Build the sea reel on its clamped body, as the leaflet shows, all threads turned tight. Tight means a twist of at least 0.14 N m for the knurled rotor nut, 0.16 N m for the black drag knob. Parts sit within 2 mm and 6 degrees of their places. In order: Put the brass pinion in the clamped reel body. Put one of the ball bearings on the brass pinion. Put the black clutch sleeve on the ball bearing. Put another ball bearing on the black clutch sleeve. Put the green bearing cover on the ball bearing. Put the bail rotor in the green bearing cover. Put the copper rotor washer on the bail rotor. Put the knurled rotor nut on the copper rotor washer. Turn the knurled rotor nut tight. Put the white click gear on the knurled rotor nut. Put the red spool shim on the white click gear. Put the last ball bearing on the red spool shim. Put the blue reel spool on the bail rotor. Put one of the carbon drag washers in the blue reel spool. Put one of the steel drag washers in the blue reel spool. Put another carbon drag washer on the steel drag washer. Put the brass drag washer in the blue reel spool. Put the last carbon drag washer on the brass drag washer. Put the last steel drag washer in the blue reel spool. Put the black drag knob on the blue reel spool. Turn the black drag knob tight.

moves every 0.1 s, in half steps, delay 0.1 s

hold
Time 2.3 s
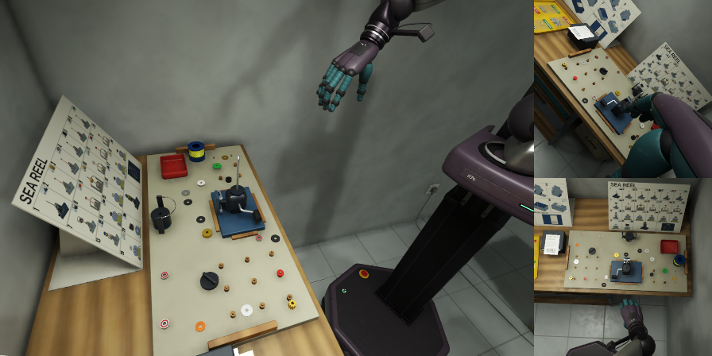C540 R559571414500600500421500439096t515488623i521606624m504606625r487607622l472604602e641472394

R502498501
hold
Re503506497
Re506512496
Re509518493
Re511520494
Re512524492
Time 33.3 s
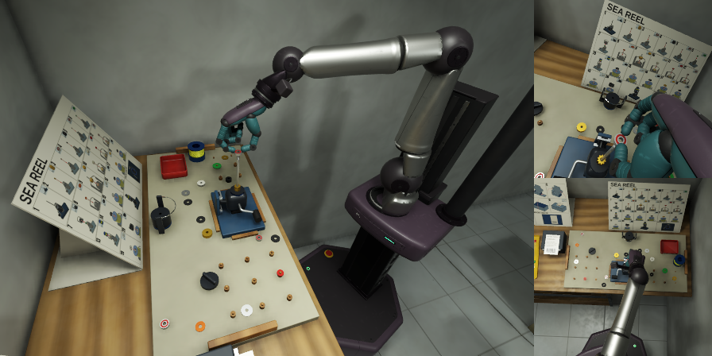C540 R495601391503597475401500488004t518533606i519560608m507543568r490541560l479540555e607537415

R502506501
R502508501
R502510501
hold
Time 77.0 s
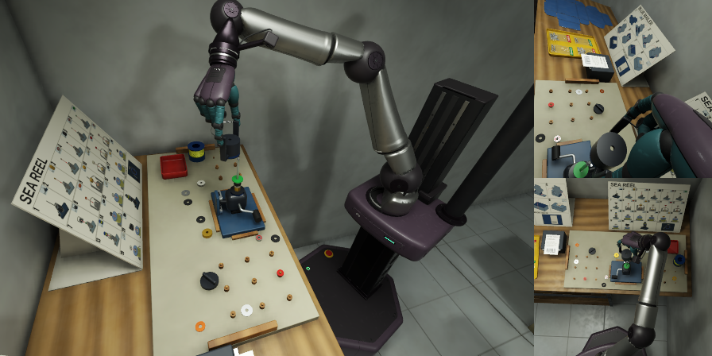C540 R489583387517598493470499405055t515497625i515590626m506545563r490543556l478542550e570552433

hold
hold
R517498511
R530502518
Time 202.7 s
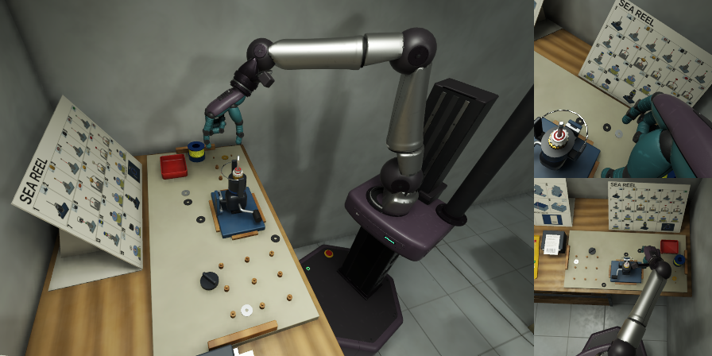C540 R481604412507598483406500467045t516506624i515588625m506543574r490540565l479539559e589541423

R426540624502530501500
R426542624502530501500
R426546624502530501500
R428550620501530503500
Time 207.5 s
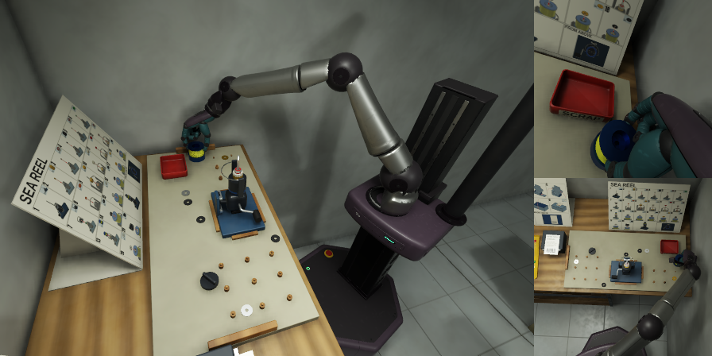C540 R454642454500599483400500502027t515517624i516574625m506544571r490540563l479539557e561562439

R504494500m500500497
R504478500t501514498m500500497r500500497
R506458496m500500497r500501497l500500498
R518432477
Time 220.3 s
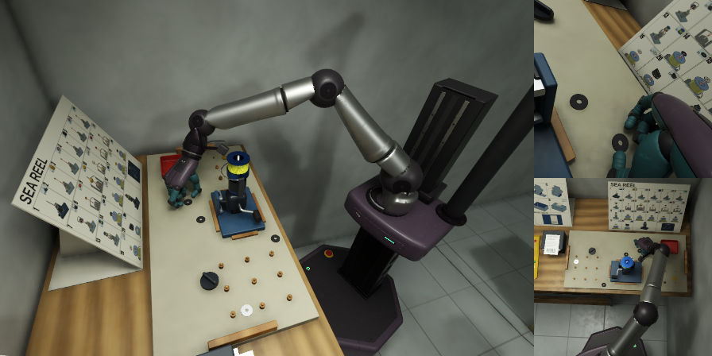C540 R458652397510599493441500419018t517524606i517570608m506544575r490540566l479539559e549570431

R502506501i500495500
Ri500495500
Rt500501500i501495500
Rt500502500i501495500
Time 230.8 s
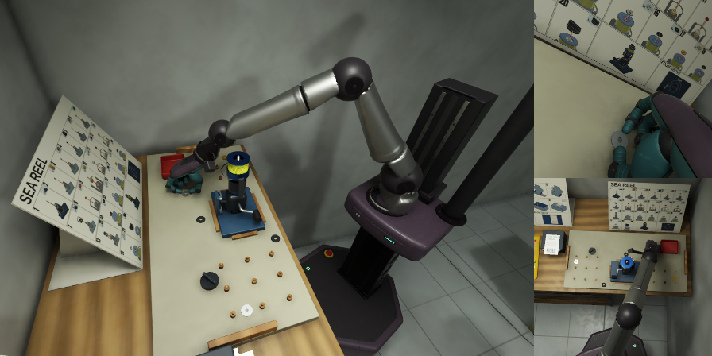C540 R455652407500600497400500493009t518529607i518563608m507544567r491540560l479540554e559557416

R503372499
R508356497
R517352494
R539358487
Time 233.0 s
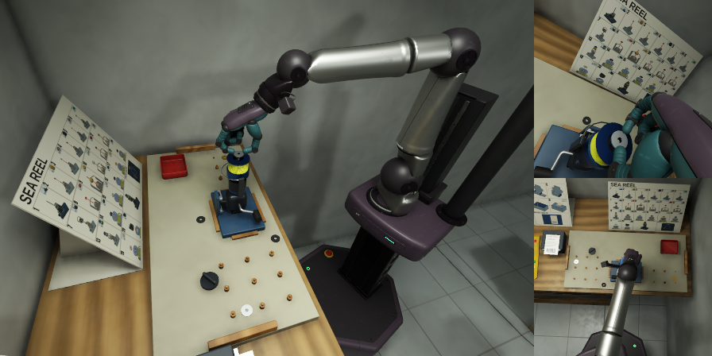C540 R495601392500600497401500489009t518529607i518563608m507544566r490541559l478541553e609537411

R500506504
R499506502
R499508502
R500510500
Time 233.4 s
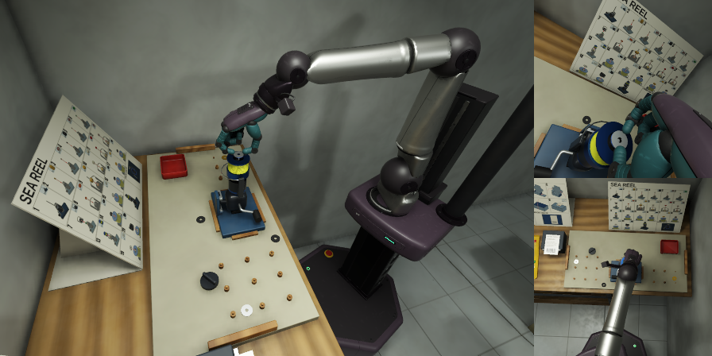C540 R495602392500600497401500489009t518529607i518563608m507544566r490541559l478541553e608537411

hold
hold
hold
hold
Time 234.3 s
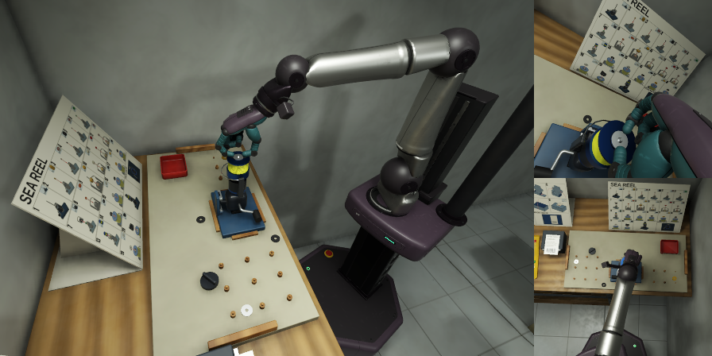C540 R495604392500600497401500489009t518529607i518563608m507544566r490541559l478541553e608537411

Rt500494501i500506500
Rt499496500i499506500m500499504r500500502l500499502
Rm500499505r500499504l500500503
Rt499500498m500500506r500499504l500498505
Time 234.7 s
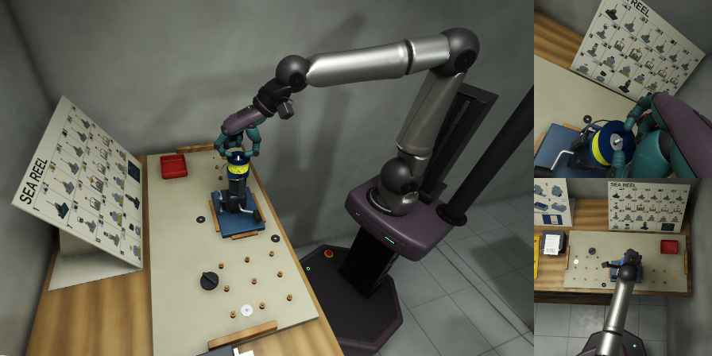C540 R495604392500600497401500489017t517524607i518568608m507544568r490541560l478541554e608537411

Rt500500499i500500499m500500504r500500504
Rm500500503r500501503l501499503
Rr500500502
Rr500500502
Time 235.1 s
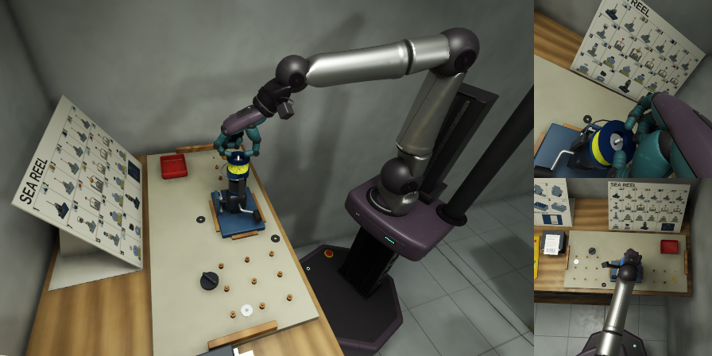C540 R495604392500600497401500489017t517524606i517569607m507544574r490540566l479539559e608537411

hold
Rm500500501
hold
R502496501t500499500i500501500
R500482500500496500500
R496470499500488500500
R489464496500476500500
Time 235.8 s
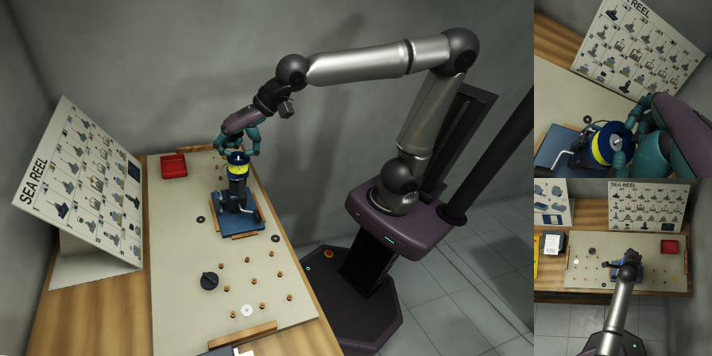C540 R495603392500600497401500489018t517524606i517570607m507543574r490540566l479539559e608537411

R483470493500464500500
R478480491500454500500
R476490491500450500500
R476496491497448501500
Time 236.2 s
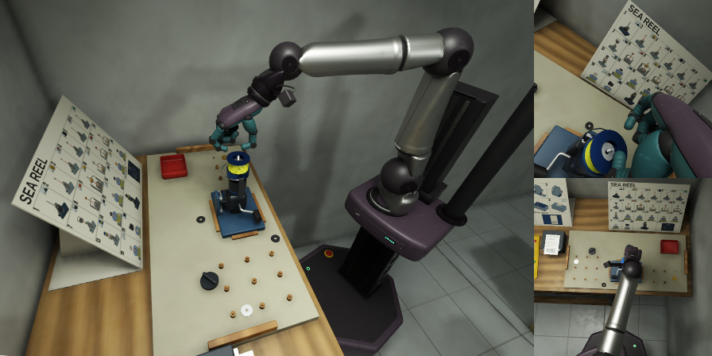C540 R491599390501600498406500467018t517524606i517570607m507543574r490540566l479539559e603537412

R476500491497448501500
R476502491497446501500
R475504492500448500500e437516523
R476506491500448500500
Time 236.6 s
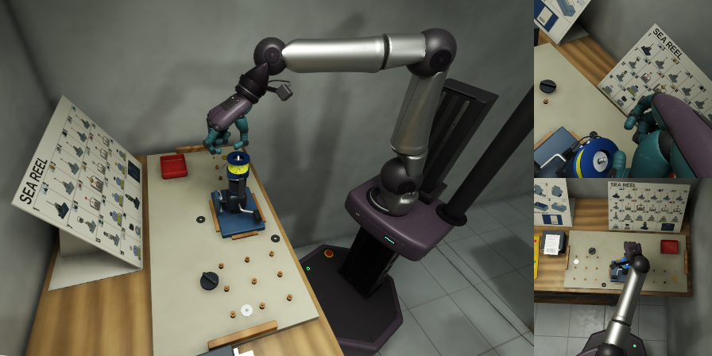C540 R488599389502600497416500445018t517524606i517570607m507543574r490540566l479539559e597538413

R476506491500448500500
R476506491498448499500
R476508491498448499500
R476510491498448499500
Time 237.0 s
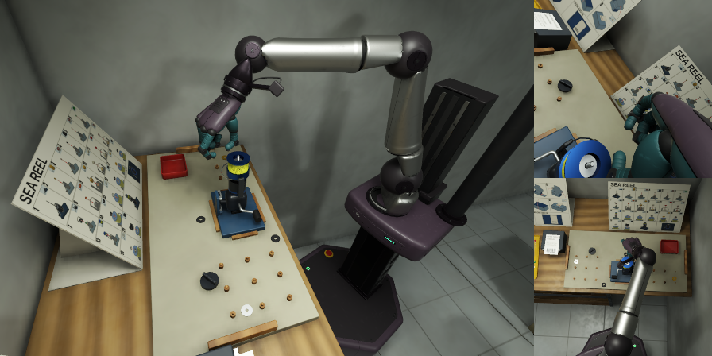C540 R484600387503600498437500422018t517524606i517570607m507543574r490540566l479539559e584543417

R478512491500446500500
R478514491499448502500
R478514491499448502500
R476516489500448500500
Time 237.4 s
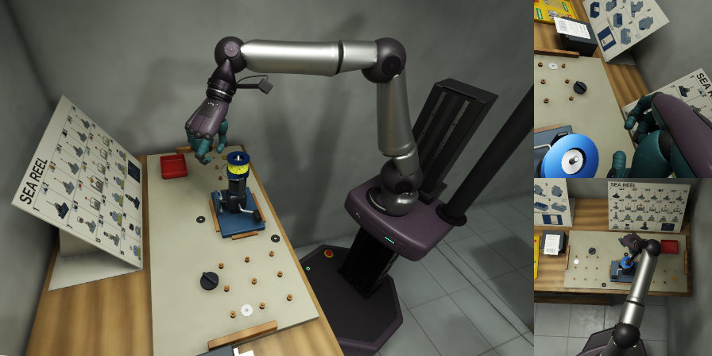C540 R480602386503600499459500409018t517524606i517570607m507543574r490540566l479539559e576547419

R476518489500448500500
R476524489500448500500
R478528491500448500500
R478534491498448499500
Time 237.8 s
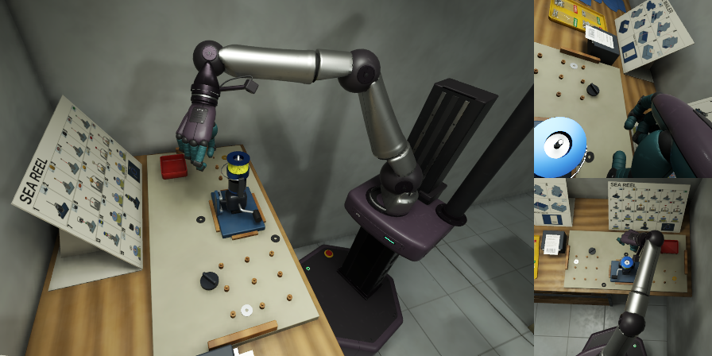C540 R476605384503600500489500401018t517524606i517570607m507543574r490540566l479539559e561556421

R478544489500448500500
R478564489500450500500
R480586490500454500500
R488612493500468500500
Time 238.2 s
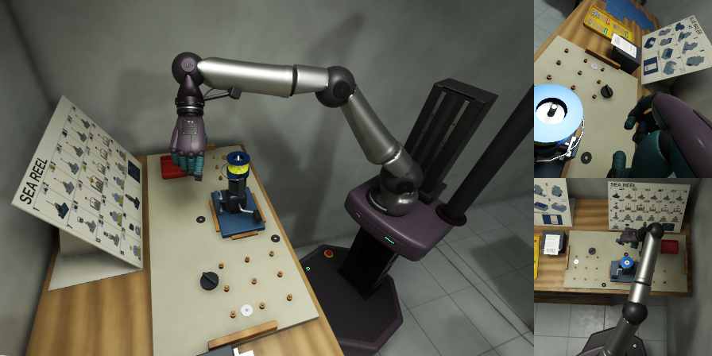C540 R472614382503600501516500401018t517524606i517570607m507543574r490540566l479539559e549567419

R493632497
R498642499500492500500
R502644501
R502634501
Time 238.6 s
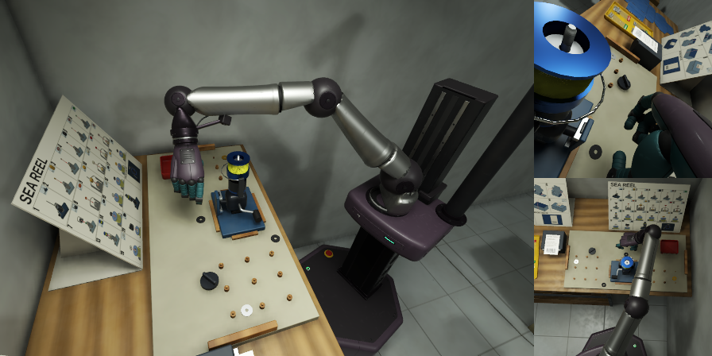C540 R471635382503600501524500403018t517524606i517570607m507543574r490540566l479539559e545573420

R504614501
R504578500
R504542500
hold
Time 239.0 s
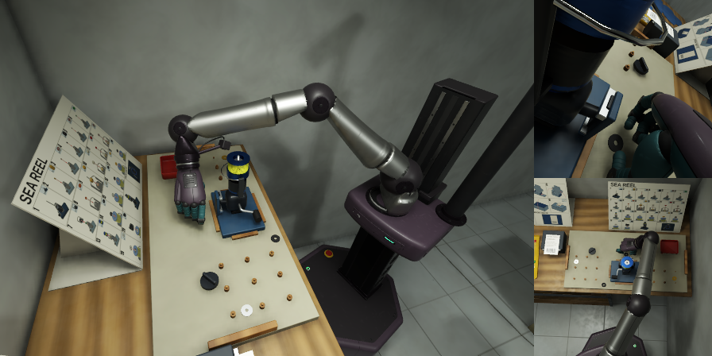C540 R471650382504600501524500403018t517524606i517570607m507543574r490540566l479539559e543577421

hold
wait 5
R503496499
hold
hold
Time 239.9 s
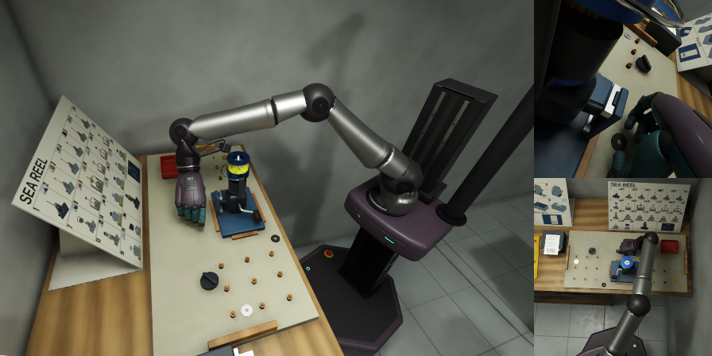C540 R471650382503600501524500403018t517524606i517570607m507543574r490540566l479539559e543577421

R501506498
R501514496
R501518496
R501516496t500505500i500495500
R501510498
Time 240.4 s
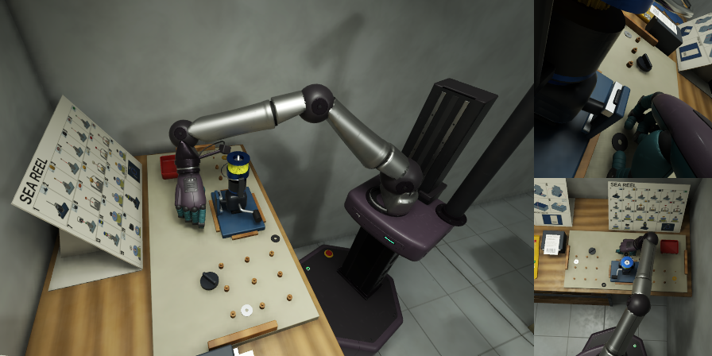C540 R471652381503600501524500403018t517524606i517570607m507543574r490540566l479539559e542578421

R503506499i500495500
Rt501502500i501495500
Ri501495500
R502500501i500498500
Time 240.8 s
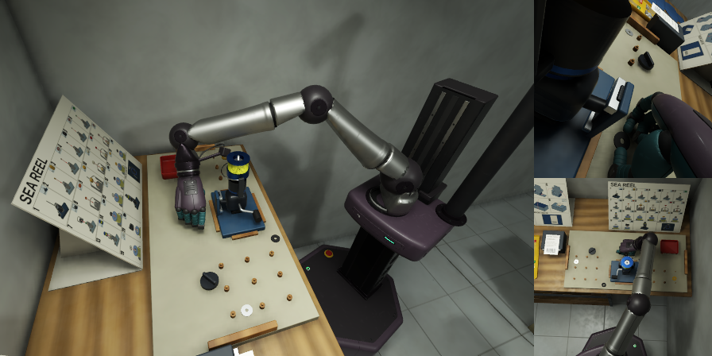C540 R471653381503600501524500403010t517528606i518564608m507543574r490540566l479539559e542578421

Rt500500499i500499499m500500499r500500499
Rt499502499i500498499m500500497r500500497l500500498
hold
Rt500504499i501496499m500500497r500500497l501500497
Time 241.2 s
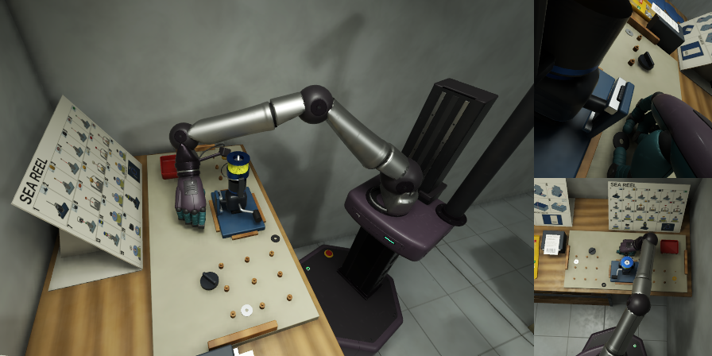C540 R471654381503600501524500403011t518528606i518563607m507544573r490540565l479539559e542578421

Rm500500497r500500497
Rt500503499m500500497l501500498
R502496501m500500497r500500497l500500498
R503486499
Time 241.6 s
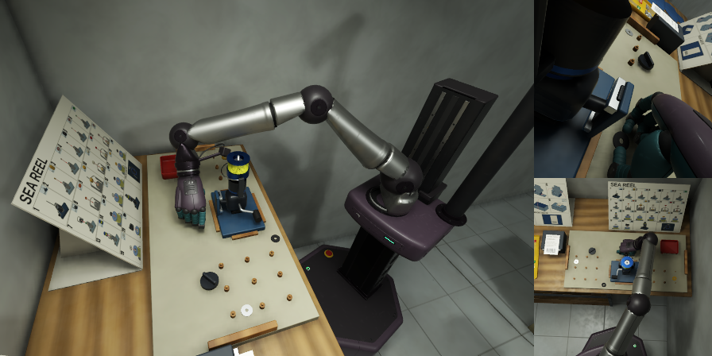C540 R471653381503600501524500403010t518529607i518563608m507544569r490540561l479539556e542578421

R503460499m500500497r500501498l500501498
R503428499
R503394499
R504372501m500501499r499501499
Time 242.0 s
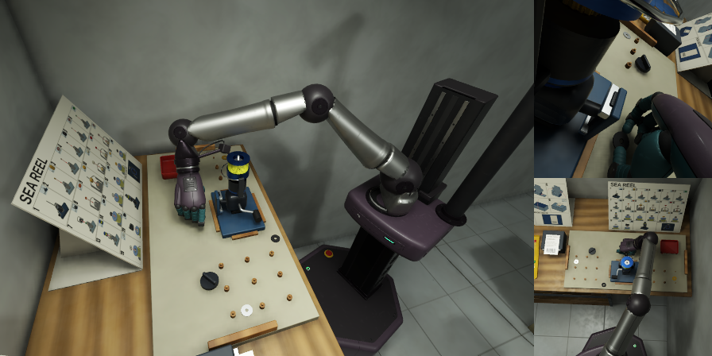C540 R471647381503600501524500403010t518529607i518563608m507544566r490541559l479540553e544575421

R504358501
R506352502500502500500
R512354502501512498500
R519364505501524498500
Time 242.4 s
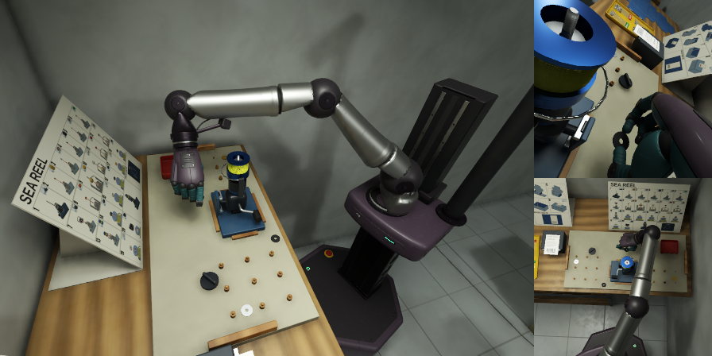C540 R471626381503600501523500403010t518529607i518563608m507545565r490541558l479541553e546571419

R529386509500536500500
R534408513500544500500
R535432514500550500500
R535446514500552500500
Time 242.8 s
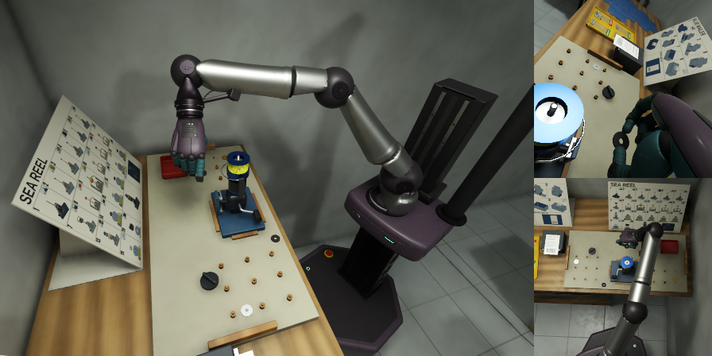C540 R474610382503600501508500400010t518529607i518563608m507545565r490541558l479541553e553564420

R535458514500552500500
R537464514500552500500
R537468514500552500500
R537472514499552502500
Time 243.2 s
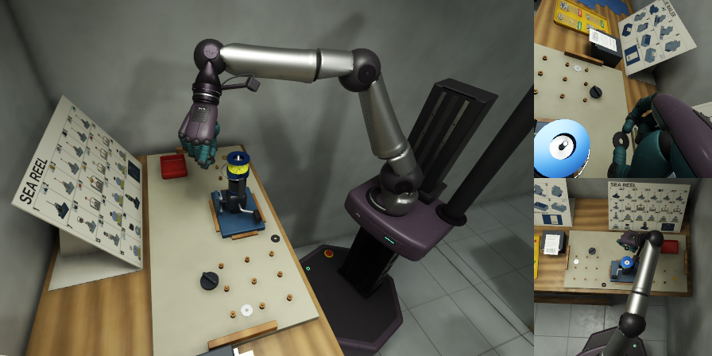C540 R479602385504600500478501403010t518529607i518563608m507545565r490541558l479541553e569550421

R537474514499552502500
R537476516499552502500
R537480516500552500500
R537482516500552500500
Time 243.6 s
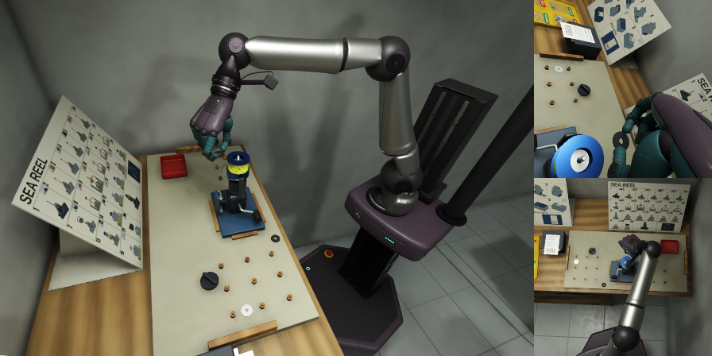C540 R485599387503600499452500413010t518529607i518563608m507545565r490541558l479541553e583543419

R537484514500552500500
R537488514500552500500
R537494514500552500500
R535502514499552502500
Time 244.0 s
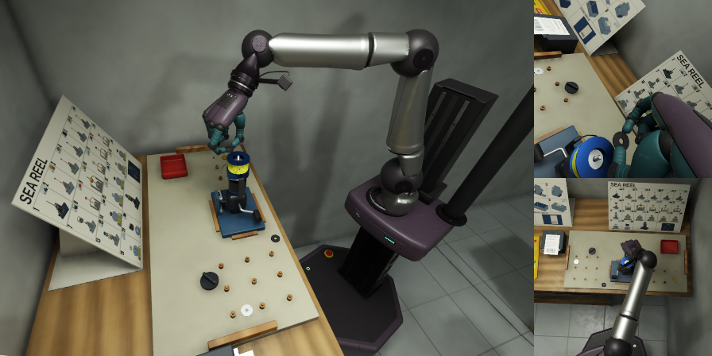C540 R490596389503600498429500429010t518529607i518563608m507545565r490541558l479541553e595539416

R530516512499544502500
R524528509500534500500
R516526508500522500500
R509518504
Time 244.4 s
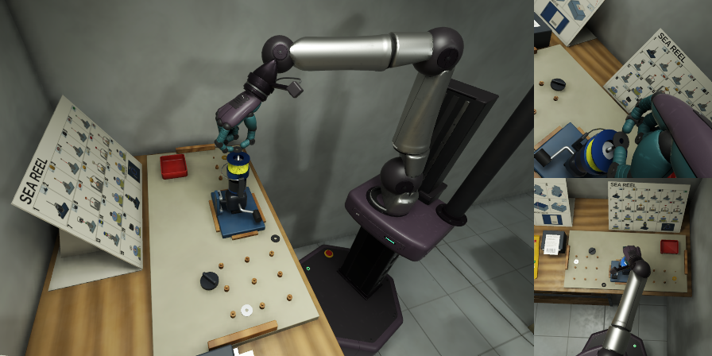C540 R494599391502600497415500447010t518529607i518563608m507545565r490541558l479541553e603538414

hold
hold
hold
hold
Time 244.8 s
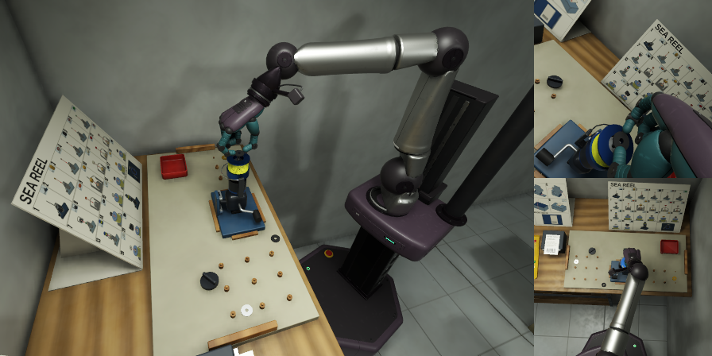C540 R495601391502600497413500450010t518529607i518563608m507545565r490541558l479541553e604537414

hold
hold
R501500503
hold
hold
R499500502
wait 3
R501502503
R501504503
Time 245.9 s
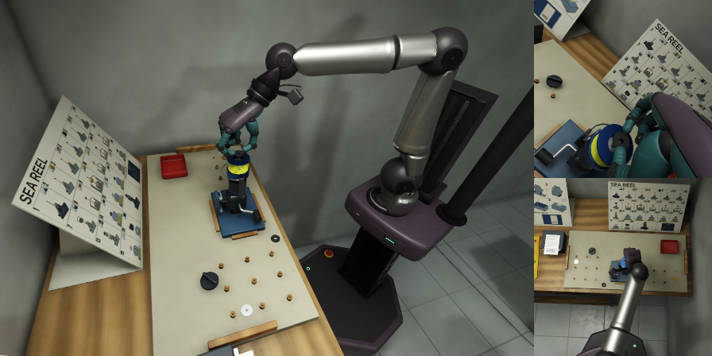C540 R495601391502600497413500450010t518529607i518563608m507545565r490541558l479541553e603537414

R501508503
R501508503
R502508501
R502508501
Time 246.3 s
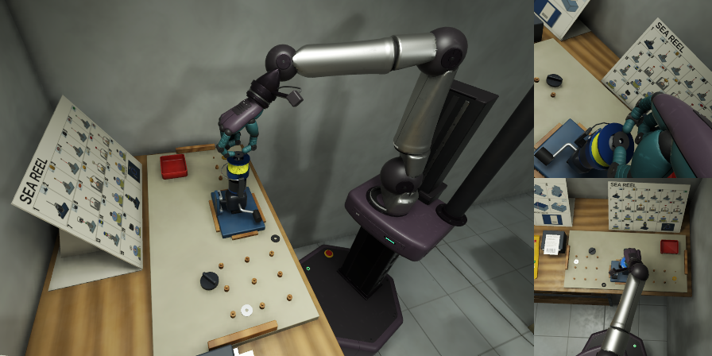C540 R495602391502600497413500450010t518529607i518563608m507545565r490541558l479541553e603538414

R502506501
R502504501
hold
hold
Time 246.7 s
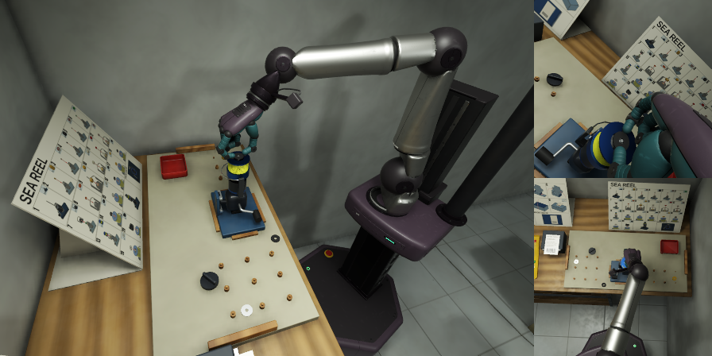C540 R495603391502600497413500450010t518529607i518563608m507545565r490541558l479541553e603538414

Rt498503498
hold
hold
R502502501
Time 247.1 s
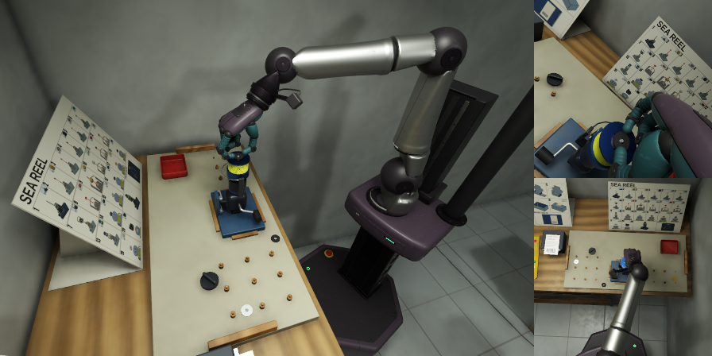C540 R495603391502600497413500450010t516529607i518564608m507545565r490541558l479541553e603538414

R502504501t500502499i500496499
Rt500501500i500499500
Rt500499500i500501500
Rt500496500i500504500
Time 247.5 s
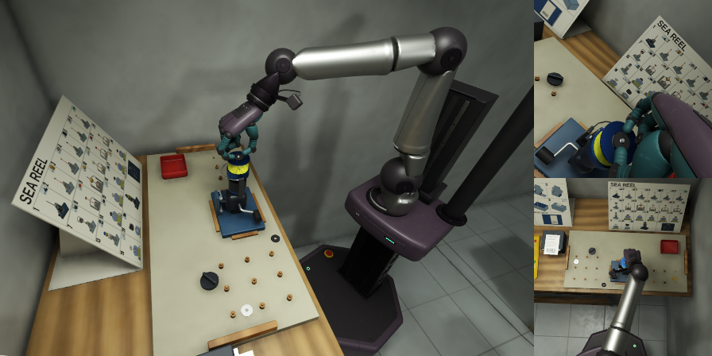C540 R495604391502600497413500450010t516529607i518564609m507545565r490541558l479541553e603538414

Rt500494501i500505499
Rt500497500i499505500m500499503r500500502l500500502
Ri499502499m500499506r500499504l501498503
Rm500499507r500499504l501498503
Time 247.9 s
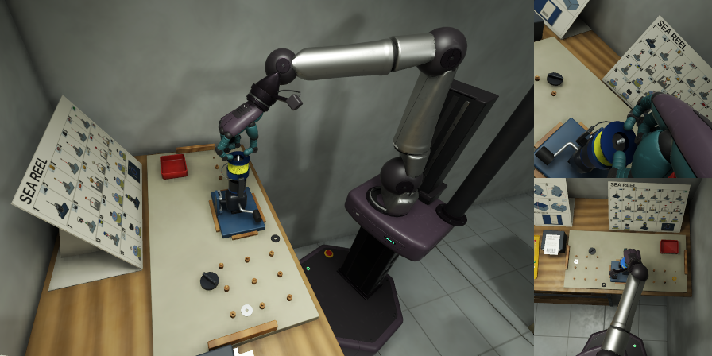C540 R495604391502600497413500450017t516524607i517569608m507544568r490541560l478540555e603538414

Rm500500505r500499505l501498503
Rt501500499m500500503r500501503l500500502
Rr500500502l500500502
Rm500500501r500500502
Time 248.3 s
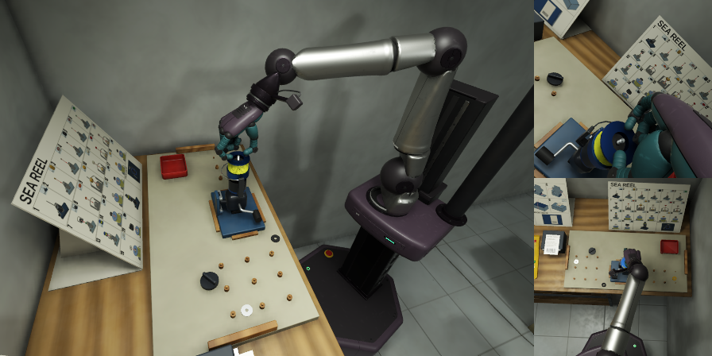C540 R495604391502600497413500450017t517525606i517569607m507543573r490541565l479539558e603538414

Rl500500501
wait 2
R498482510500502500500t500499500i500501500
R496468522500508500500
R487478555500520500500
R482502585500534500500l501500501
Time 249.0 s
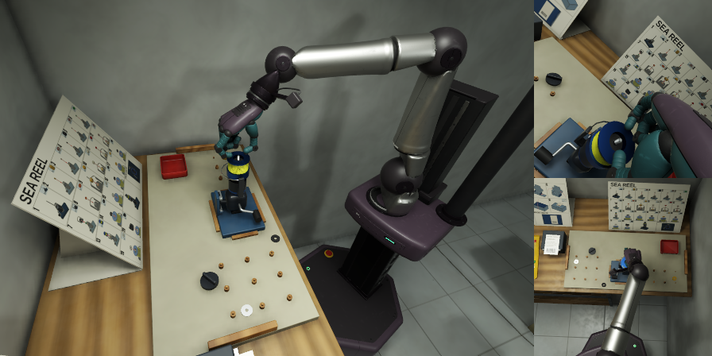C540 R494601393502600497412500452018t517524606i517570607m507543574r490540566l478539559e603537414

R476534611500542500500
R474556621500546500500
R474570623500548500500
R474578621500546500500
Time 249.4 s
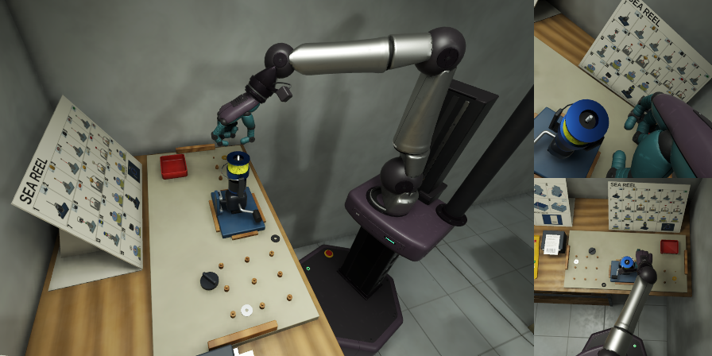C540 R490606409501600496404500472018t517524606i517570607m507543574r490540566l479539560e601538415

R473582618502546501500
R473586618502546501500
R474588617502546501500
R475590615502544501500
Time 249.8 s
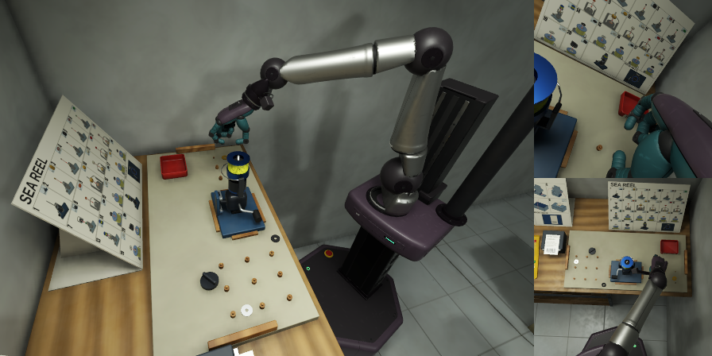C540 R486619427500600496400500496018t517524606i517570607m507543574r490540566l479539560e594539417

R476592611502542501500
R477596609500542500500
R478600605500540500500
R479602597501538503500
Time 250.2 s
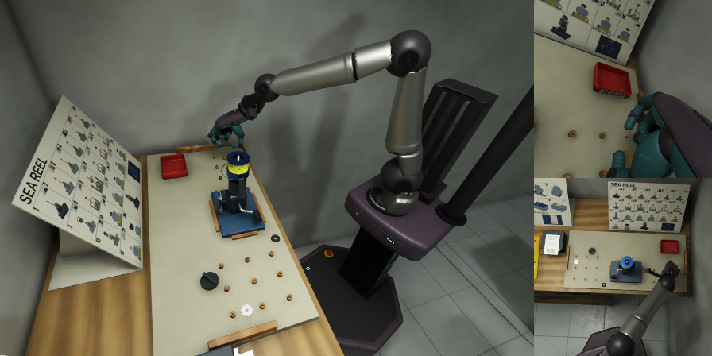C540 R482633444500600496402501519018t517524606i517570607m507543574r490540566l479539560e583543420

R485596578501530503500
R490582554502522501500
R497556531
R499530514
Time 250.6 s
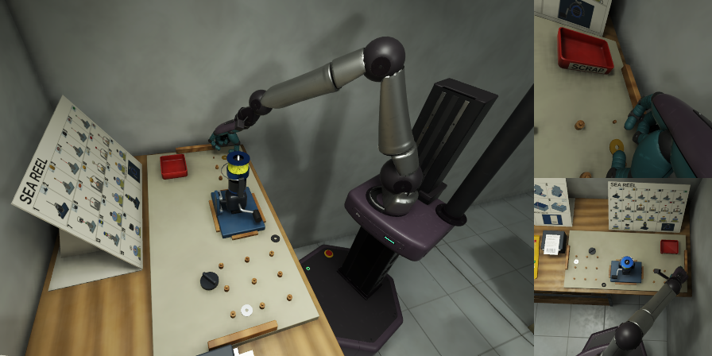C540 R479648456499600496406501534018t517524606i517570607m507543574r490540566l479539560e574548422

hold
hold
hold
hold
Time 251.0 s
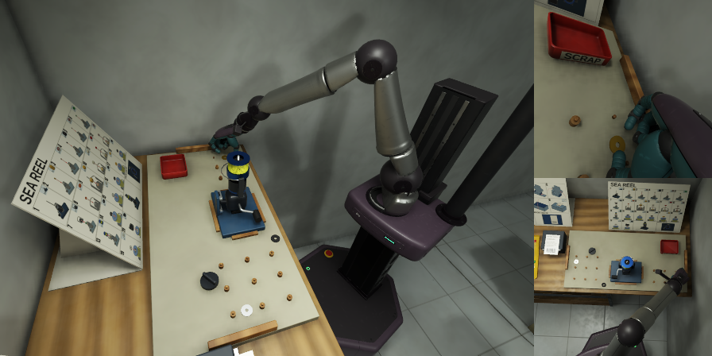C540 R479650457499600497407500536018t517524606i517570607m507543574r490540566l479539560e573549423

hold
hold
hold
R503496499
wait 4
R504508501
R506516502
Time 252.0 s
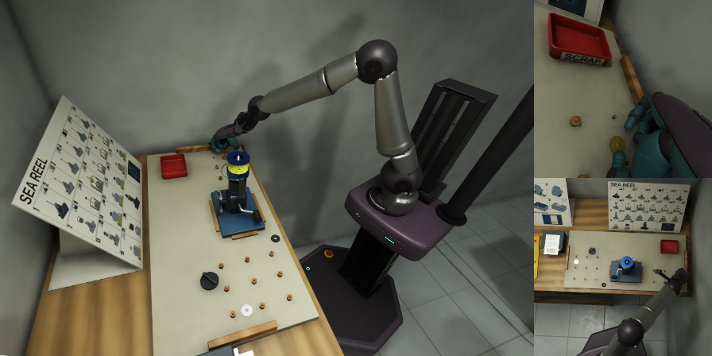C540 R479650457499600497407500536018t517524606i517570607m507543574r490540566l479539560e573549422

R506520500
R504518500499502502500t500505500i500495500
R504512500
R502508501
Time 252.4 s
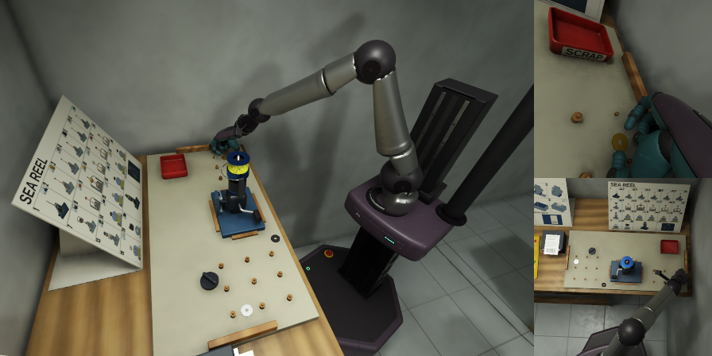C540 R479653457499600497407500536017t517524606i517569608m507543574r490540566l479539560e572549423

R502504501500500500500t500502500i500495500
hold
Rt500502500i500498500
Rt500500499i500499499r500500499l500501499
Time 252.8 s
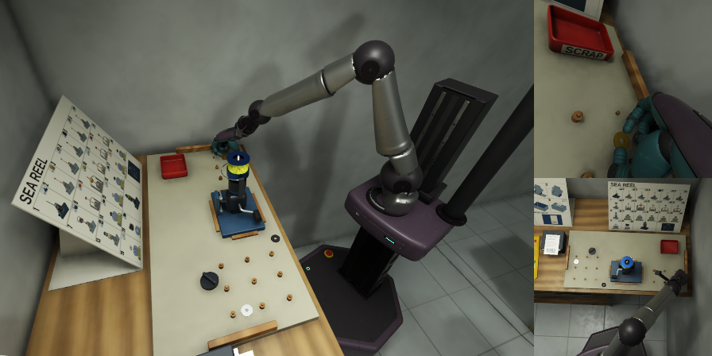C540 R479653457498600497407500536010t517528607i518563608m507543574r490540566l479539560e572549423

Rt500502499i500498499m500500497r500500497l500500498
Rl501500497
Rt500503499i500496499m500500497r500500497l501500497
Rm500500497r500500497
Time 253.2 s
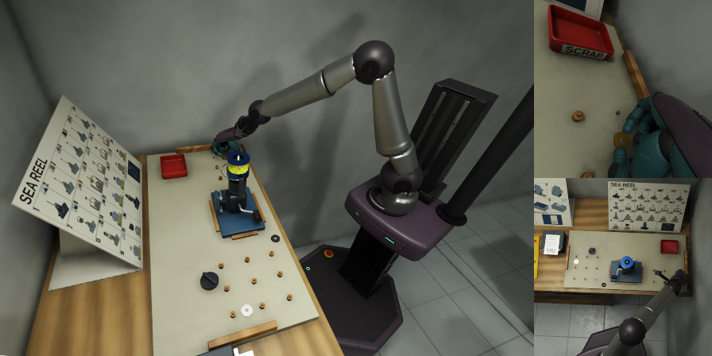C540 R479654457499600497407500536010t517529606i518564608m507543571r490540563l479539557e572549423

R503500499m500500497r500500497l500500498
R503496499m500500497r500500497l500501498
R503488497
R504470491500498500500m500501498r500501498l500501498
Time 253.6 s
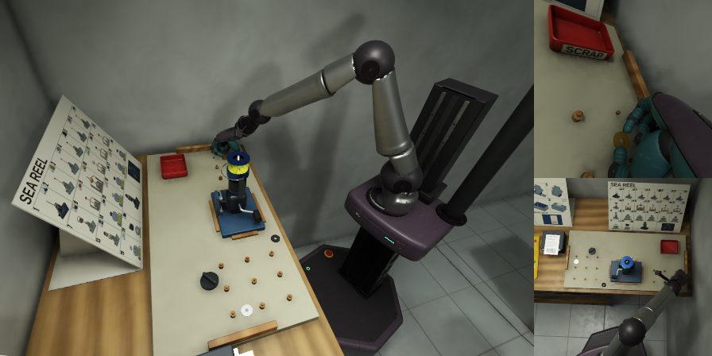C540 R479653457499600497407500536010t518529606i518564608m507544568r490540560l479540555e572549423

R506446479500496500500
R512420458500490500500t500501499i501497499r500501499
R519402434500486500500m500500501r500501500l500500501
R522394416500482500500
